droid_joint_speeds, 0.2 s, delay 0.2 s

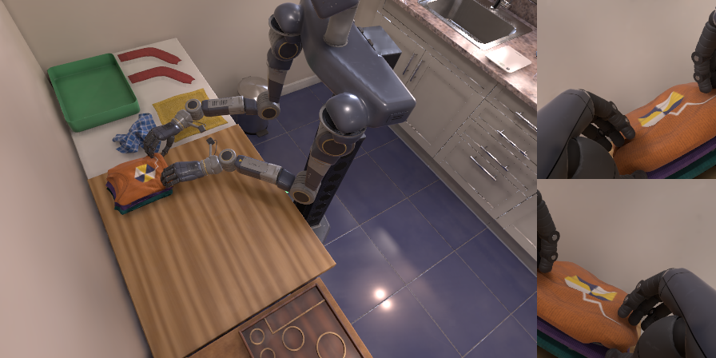R joints 10 9 4 72 81 -42 -81, 585 -156 870, 52 40 -75, 72 27 64, 34, tips 15 22 125, 21 72 125, 4 71 126, -13 72 122, -28 74 110. L joints -34 10 -8 72 -80 -38 97, 553 -33 870, 65 -12 -75, -76 -8 -64, 34, tips 15 -22 124, 21 -71 125, 4 -71 125, -12 -72 122, -28 -74 109. Torso joints 657. Base. Camera 513 694 1945, -25 -49 -84, -94 31 10

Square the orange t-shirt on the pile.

[0.01, -0.04, 0.00, 0.07, -0.02, -0.02, 0.03, 0.64, 0.000, 0.000, 0.000, 0.000, 0.000, 0.000, 0.000, 0.000, 0.000, 0.000, 0.000, 0.000, 0.000, 0.000, 0.000, -0.02, -0.03, -0.01, 0.05, 0.02, -0.03, -0.03, 0.64, 0.000, 0.000, 0.000, 0.000, 0.000, 0.000, 0.000, 0.000, 0.000, 0.000, 0.000, 0.000, 0.000, 0.000, 0.000, 0.000, 0.000, 0.000, 0.00]
